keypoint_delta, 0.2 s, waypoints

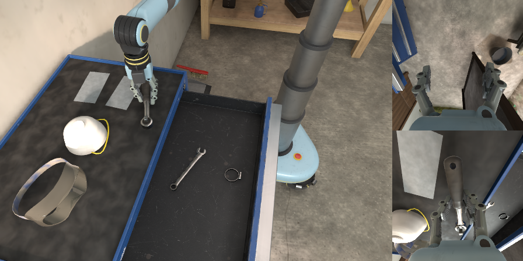R -173 616 558, -1 100 -4, 100 2 6, 23. L 516 526 197, 0 100 0, 97 0 -24, 104. Camera 755, -3 82 57, 100 3 0

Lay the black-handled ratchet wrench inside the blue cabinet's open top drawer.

R502484500523500501477500498 L502500500500500501500500501
